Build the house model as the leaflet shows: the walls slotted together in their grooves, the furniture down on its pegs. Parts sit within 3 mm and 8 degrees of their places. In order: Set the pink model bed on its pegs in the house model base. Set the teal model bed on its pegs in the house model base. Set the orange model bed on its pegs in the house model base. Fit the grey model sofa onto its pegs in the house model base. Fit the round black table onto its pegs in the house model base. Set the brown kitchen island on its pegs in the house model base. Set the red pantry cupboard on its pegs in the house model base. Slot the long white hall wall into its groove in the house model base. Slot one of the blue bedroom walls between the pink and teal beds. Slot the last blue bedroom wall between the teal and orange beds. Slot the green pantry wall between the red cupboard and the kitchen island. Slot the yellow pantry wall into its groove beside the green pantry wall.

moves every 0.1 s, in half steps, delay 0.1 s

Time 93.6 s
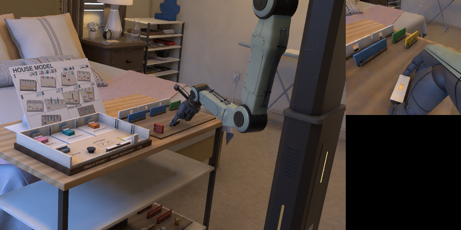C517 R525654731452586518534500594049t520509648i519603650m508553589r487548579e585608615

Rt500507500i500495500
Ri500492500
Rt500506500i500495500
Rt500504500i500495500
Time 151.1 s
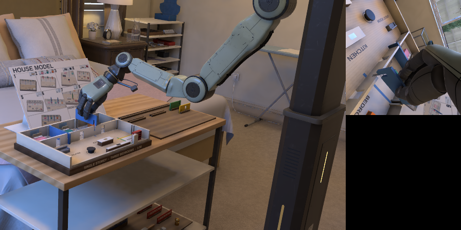C517 R432635668464590524443499418001t520547649i531567650m509567650r487552567e539590638

R502508499
R502510499
R500510500
R500506500t500514495
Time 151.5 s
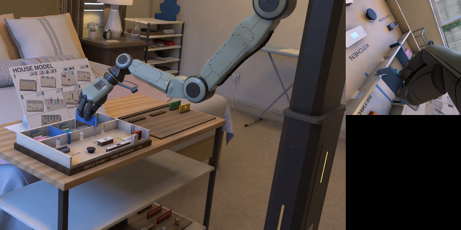C517 R432637668464590524443499418001t520547649i531567650m509567650r487552567e540590638

hold
hold
R500512500
R500524500
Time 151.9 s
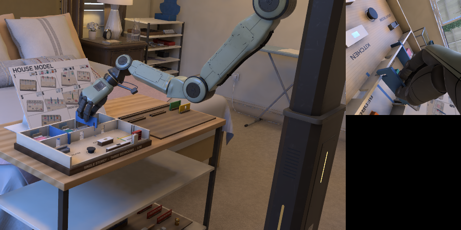C517 R432638668464590524443499418001t520547649i531567649m509567650r487552567e540590638

R500528500
R500526500
R500526500
R500524500
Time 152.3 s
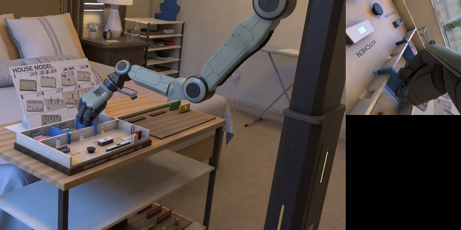C517 R432644668464590524443499418001t520547649i531567649m509567650r487552567e540590638

R500514500
hold
R500502500502500499500
hold
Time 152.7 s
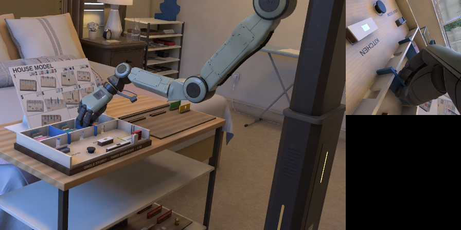C517 R432646668464590524443499418001t520547649i531567649m509567650r487552567e540590638

hold
Rt501510497i499495499m499493497
Rt500504499i500498500m500498499
Rt500499500i500501500m500501500
hold
Rt500499500m500501500
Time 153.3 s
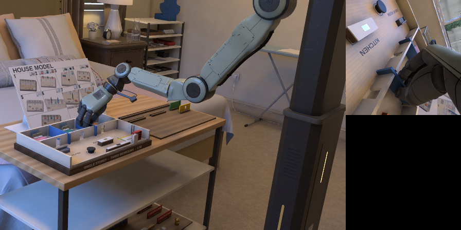C517 R432647668464590524443500418003t520545649i531568650m509568650r487552567e540590638

Ri500501500m500501500
R500500500t500497500i500503500m500503500
Rt500494500i500506500m500505500r500498503
Ri500505500m500504500r500497507
Rt500497500i500502500r500497509
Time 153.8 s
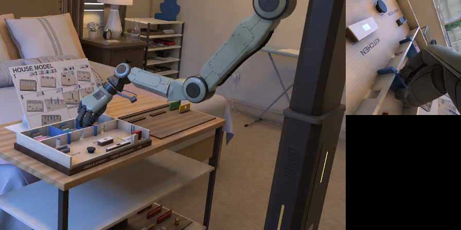C517 R432647668464590524443500418009t520542649i531571650m509571650r487552568e540590638

Rr500498508
Rt500499500i499500500m500501500r500499505
R500496500i500501500r500500503
R500480500r500500502
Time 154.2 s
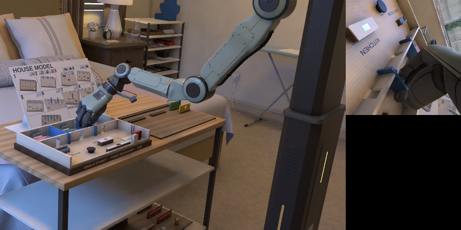C517 R432647668464590524443500418015t520539649i531573650m509573650r487548578e539590638

R500460500t500499500m500501500
R502444503498500501500t500498500i500501500m500502500
R508438511497502502500
R525448534495508506500
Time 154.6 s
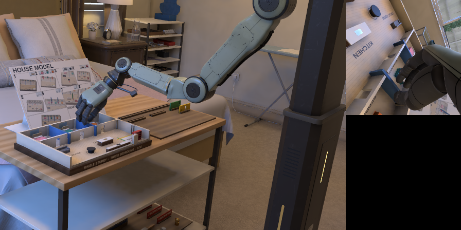C517 R432639668464590524443499418018t519538649i531575650m509574650r487548579e540590638

R542462556491514512500
R557474572491518514500
R563482580492520516500
R563492585494522515500
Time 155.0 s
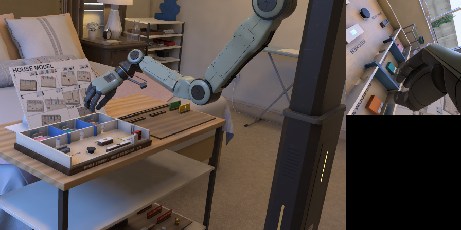C517 R440629679459588523436490424020t519537649i531575650m509576650r487548580e547593641

R562498583495524514500
R562500583496524511500
R562502583497526510500
R562502583499526508500
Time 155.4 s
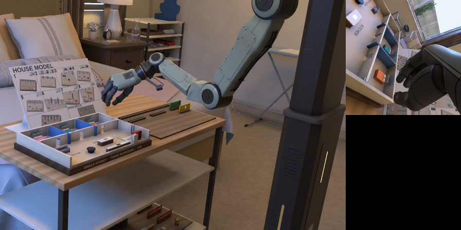C517 R454628698454585526425479437020t519537649i531575650m509576650r487548580e558597643

R563506580500528507500
R561506582501528504500
R560506580500528503500
R560506580501530502500
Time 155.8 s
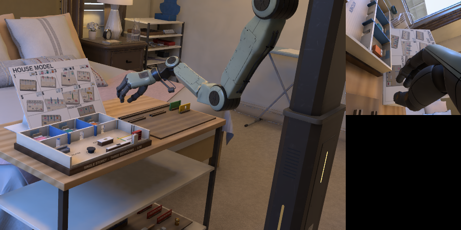C517 R468629716456583535415474453020t519537649i531575650m509576650r487548580e565599644

R560508580502532499500
R559508583502532499500
R558508581502532499500
R558510581499532496500
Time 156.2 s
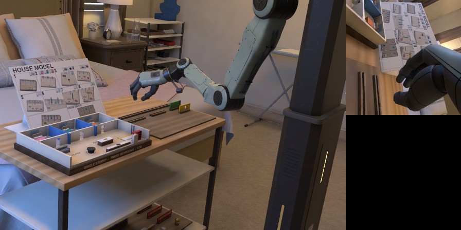C517 R482630735464582544407473474020t519537649i531575650m509576650r487548580e569599646

R558510581499534496500
R557510582498534494500
R557508582498534491500
R554508582497536490500
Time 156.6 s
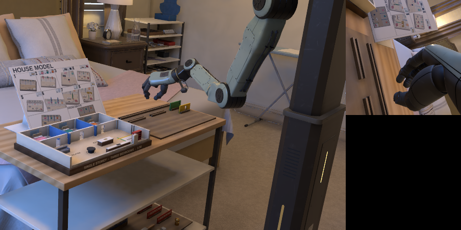C517 R496633754478584550403476499020t519537649i531575650m509576650r487548580e571597651

R554510579496536491500
R552510576494536489500
R549510576494534489500
R546510575492534489500
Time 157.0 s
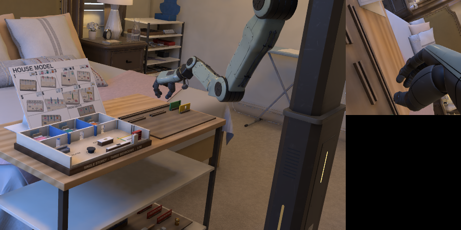C517 R509635771498587549405483526020t519537649i531575650m509576650r487548580e570593659

R546512571492534489500
R541510564492530489500
R536512558489528488500
R526510545491522492500
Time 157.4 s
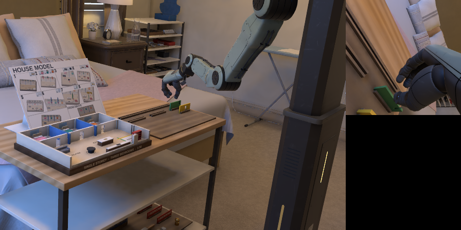C517 R520638787516590541413493549020t519537649i531575650m509576650r487548580e567584671

R516510528494514495500
R507506512
hold
R499500498502500499500
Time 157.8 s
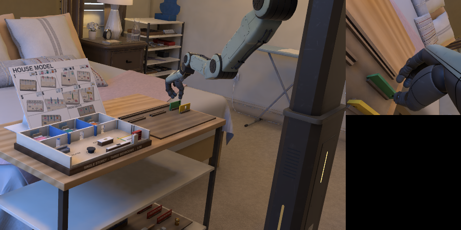C517 R525641794524591534419500559020t519537649i531575650m509576650r487548580e565575679

hold
hold
R499512498
R499526498
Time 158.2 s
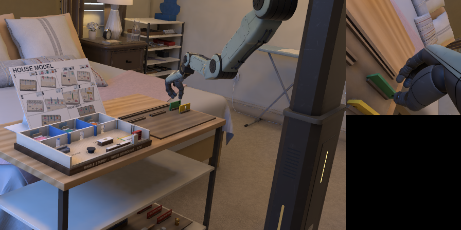C517 R525641794525591534419500559020t519537649i531575650m509576650r487548580e565576679

R500534500
R500534500
R500528500
R500520500
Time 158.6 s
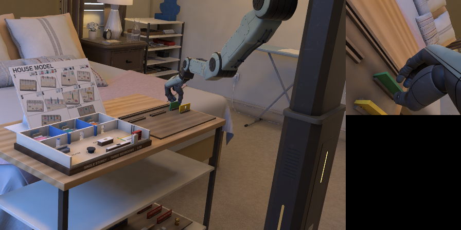C517 R525647794525591534419500559020t519537649i531575650m509576650r487548580e565574680

R500510500
hold
hold
Rt500503500i500499500m500498500
Rt500507500i500496500m500495500
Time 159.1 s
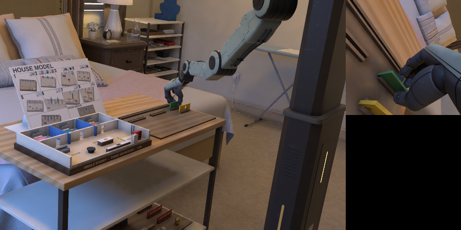C517 R525650794525591534419500559020t519537649i531575650m509576650r487548580e564573681

hold
Rt500506500i500496500m500495500
Rt500505500i500495500m500495500
Rt500505500m500495500
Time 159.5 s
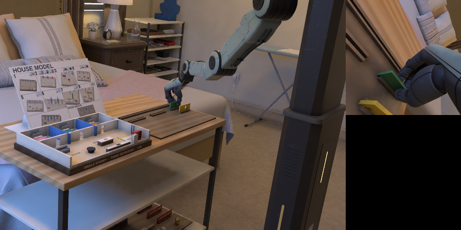C517 R525650794525591534419500559008t520544649i531571650m509570650r487548580e564573681

Rt500506500i500495500m500494500
Rt500501499i500495500m499499499
Rt500504499i500499500m499498499
Rt501510497i499498499m499496498r500500499
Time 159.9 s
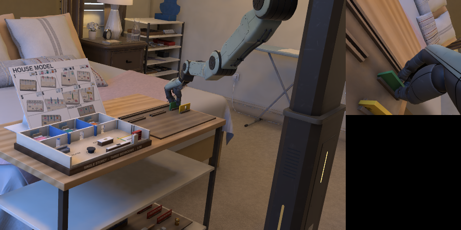C517 R525650794525591534419500559003t519545650i531567651m508567650r487548580e564573681

Rt501516495i498496498m500493498r500500496
Rt502518493i498493497m500491496
Rt502517494r500500496
Rt502517494i499492497r500500497
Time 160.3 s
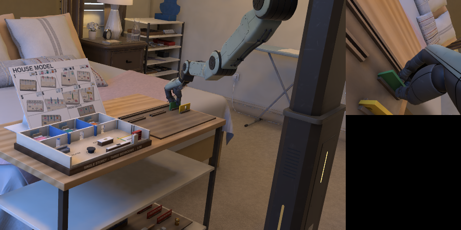C517 R525650794525591534419500559001t519547649i530567650m509567650r487548576e564573681

Rr500500497
Rr500501497
R500498500r500501497
R500486500
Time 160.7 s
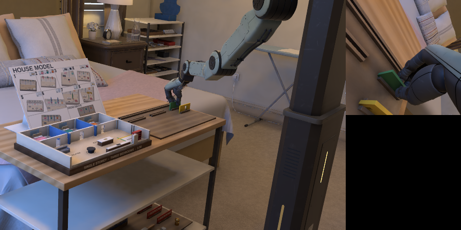C517 R525650794525591534419500559001t520547649i531567650m509567650r487549572e564573681

R500472500r500501497
R500464500
R500466497
R500478500r500501498
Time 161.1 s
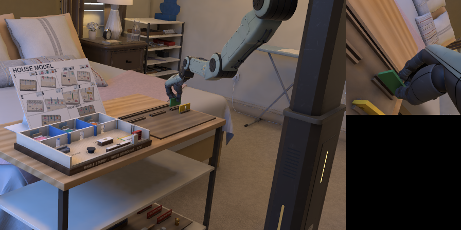C517 R525644794525591535419499559001t520547649i531567650m509567650r487550569e565575680

hold
R500500500
hold
R499498496
